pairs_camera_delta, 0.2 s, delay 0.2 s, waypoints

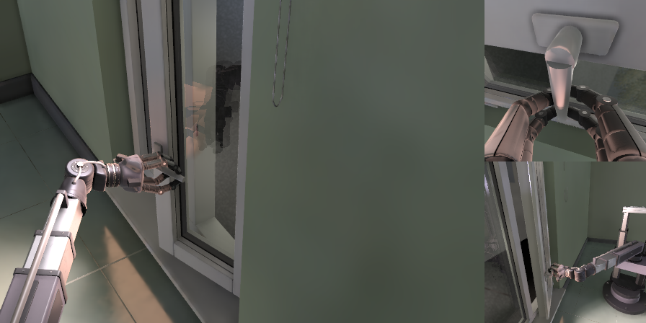R -175 25 1712, 91 -6 40, 15 -87 -46, 0, tips 19 -5 145, 18 4 145, -18 8 145, -18 -17 148. Camera 1739, 3 -75 -66

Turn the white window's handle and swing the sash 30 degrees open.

position x=-22 y=+25 z=-27 rotation rx=+0.3 ry=-7.2 rz=-5.5 thumb thumb_x=+0 thumb_y=+29 thumb_z=-21 index index_x=+0 index_y=-39 index_z=-32 middle middle_x=+0 middle_y=-39 middle_z=-31 ring ring_x=+0 ring_y=+48 ring_z=-33
